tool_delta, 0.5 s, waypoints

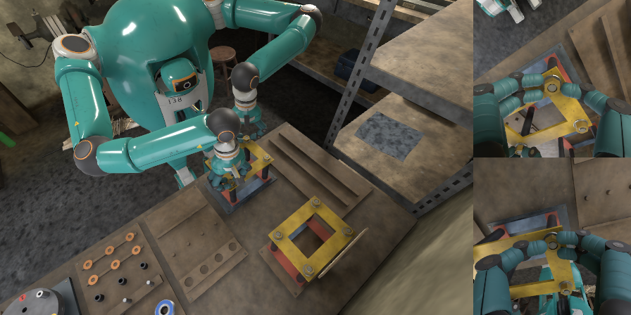R -42 575 340, 0 100 0, -89 0 -45, 11, tips 0 -15 129, 12 13 130, -12 13 130. L 6 574 506, 0 100 0, 100 0 6, 21, tips 0 20 129, 12 -19 131, -12 -19 130. Base. Camera 705, -4 80 60, 100 5 0

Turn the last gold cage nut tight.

R500500501500500499510t500495500i500506500m500506500 L500501500500500500490t500494497i500506498m500505498
